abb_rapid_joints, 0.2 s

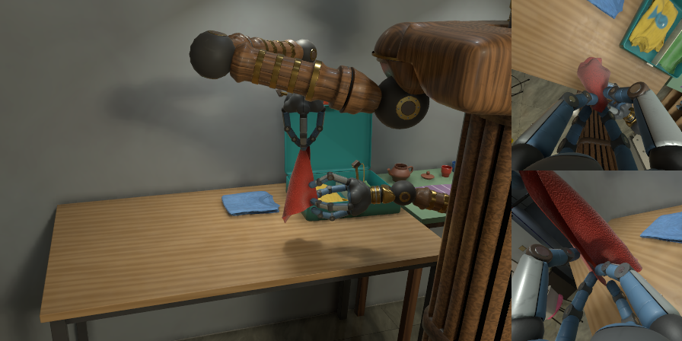R joints 65 24 -125 116 -156 20 -14, 468 260 188, 38 91 -15, 10 -20 -97, 78, tips 0 -55 179, 9 0 178, 0 43 179, -10 0 178. L joints 74 102 -88 133 -79 79 36, 504 300 379, 3 -8 -100, 92 -38 6, 38, tips 0 30 179, 10 0 178, 0 -28 179, -9 0 177. Torso joints 411. Base. Camera -897 902 872, 89 -28 -37, -29 -96 3
T_ROB_R: MoveAbsJ [65.2,23.6,-124.8,115.9,-156.0,19.7,-14.1], vmax, fine, tool0;
T_ROB_R: g_MoveTo 78.0;
T_ROB_R: Set_thumb [0.0,-55.0,179.0];
T_ROB_R: Set_index [9.4,-0.2,177.6];
T_ROB_R: Set_middle [0.0,42.6,178.8];
T_ROB_R: Set_ring [-10.0,0.1,178.0];
T_ROB_L: MoveAbsJ [74.0,101.7,-87.9,132.7,-79.1,78.6,36.0], vmax, fine, tool0;
T_ROB_L: g_MoveTo 38.0;
T_ROB_L: Set_thumb [0.0,30.1,178.7];
T_ROB_L: Set_index [10.3,0.0,178.1];
T_ROB_L: Set_middle [0.2,-27.6,179.1];
T_ROB_L: Set_ring [-9.0,-0.2,177.4];
Set_torso [411.0];
Set_base [0.0,0.0,0.0];

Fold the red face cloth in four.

T_ROB_R: MoveAbsJ [65.6,23.8,-124.6,117.0,-155.7,21.7,-13.7], vmax, fine, tool0;
T_ROB_R: Set_index [2.8,-0.1,174.4];
T_ROB_R: Set_middle [0.0,42.5,178.9];
T_ROB_R: Set_ring [-3.2,0.1,174.4];
T_ROB_L: MoveAbsJ [73.3,101.8,-88.0,132.2,-78.6,78.9,36.6], vmax, fine, tool0;
T_ROB_L: Set_index [2.6,0.0,174.1];
T_ROB_L: Set_middle [0.2,-27.4,179.2];
T_ROB_L: Set_ring [-4.9,-0.1,175.8];
